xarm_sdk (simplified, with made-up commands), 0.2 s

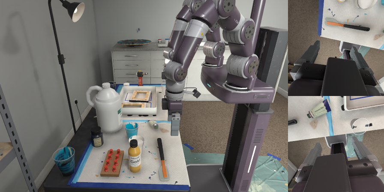R 339 -49 204, 1 -1 -100, 0 -100 1, 94. L 371 372 227, 1 -1 -100, 0 -100 1, 94. Base. Camera 473 1028 648, 2 -91 -41, -100 -1 -2
right.set_servo_cartesian([339.4, -48.8, 204.2, 179.6, -0.4, 0.1])
right.set_gripper_position(850)
left.set_servo_cartesian([371.3, 371.8, 226.8, 179.7, -0.4, 0.0])
left.set_gripper_position(850)
base.move(0.0, 0.0, 0.0)

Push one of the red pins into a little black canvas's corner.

right.set_servo_cartesian([343.0, -51.6, 202.7, 179.8, -0.2, 0.0])
left.set_servo_cartesian([375.1, 368.8, 226.4, 179.8, -0.2, 0.0])
base.move(27.8, -20.7, -1.5)
